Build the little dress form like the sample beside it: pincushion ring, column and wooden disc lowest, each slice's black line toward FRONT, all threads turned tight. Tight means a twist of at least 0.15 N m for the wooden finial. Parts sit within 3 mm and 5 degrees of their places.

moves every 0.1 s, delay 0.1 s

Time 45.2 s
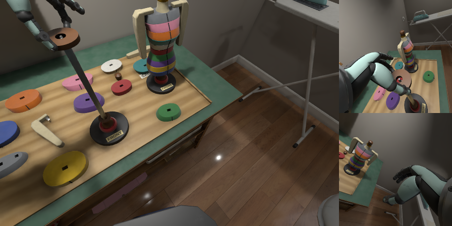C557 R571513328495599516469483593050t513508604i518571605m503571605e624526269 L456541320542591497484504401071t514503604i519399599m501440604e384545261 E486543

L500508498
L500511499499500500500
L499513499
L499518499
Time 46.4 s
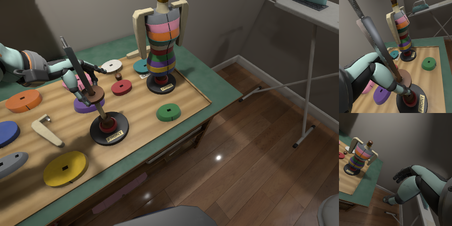C557 R571513328495599516468483593050t513508604i518571605m503571605e624526270 L456582320542590496484503401071t514503604i519399599m501440604e383572254 E486543

L499544498e508534485
L500536498
L500528499
L500520499
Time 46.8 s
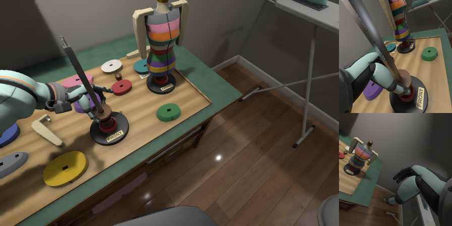C557 R571513328495599516468483593050t513508604i518571605m503571605e624526270 L456598320542590496484503401071t514503604i519399599m501440604e385586247 E486543

L500513499
L500506499
hold
hold
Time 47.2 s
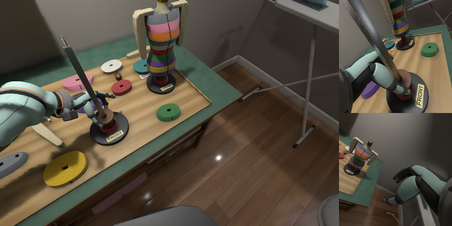C557 R571513328495599516469483593050t513508604i518571605m503571605e624526270 L456605320542591496484504401071t514503604i519399599m501440604e387590245 E486543

L499499499t499495501m501504499
L499498499t499500500m500501500
L499498499t500501500i500499499m500499500
Lt500501500i500498498m500498500
L499498499t500502500i500497498m500498500
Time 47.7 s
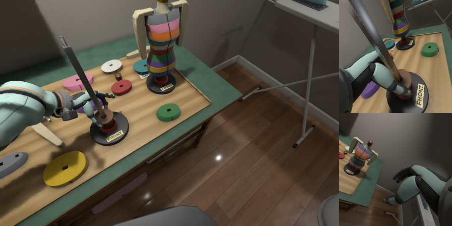C557 R571513328495599516469483593050t513508604i518571605m503571605e624526270 L456605320542591496484503401074t514505604i519400599m501439604e387590245 E486543

L499496499t500502500i500495496m500497500
L496489499t500507498i500492494m500487501
L492482500t499510495i500491492m501476501
L489476500t499507497i500495495m501474499
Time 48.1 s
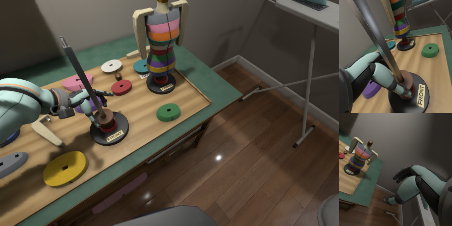C557 R571513328495599516469483593050t513508604i518571605m503571605e624526270 L454602320542591496484503401081t514510603i519396597m501430605e386588245 E486543

L488473500i499500499m502481498
L490477499i499503501
L493484499i500503501m501496499
L497491499i500503501
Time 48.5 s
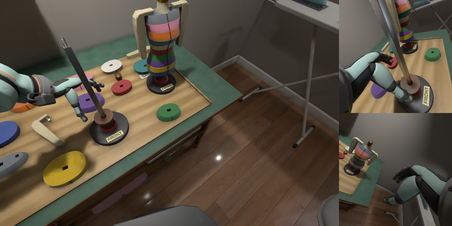C557 R571513328495599516469483593050t513508604i518571605m503571605e624526270 L450593320542591496484503401081t513515601i517398598m503407603e382581246 E486543

Lt500499500i500502501
Li500503501
Li500503501
L499499499i500503501
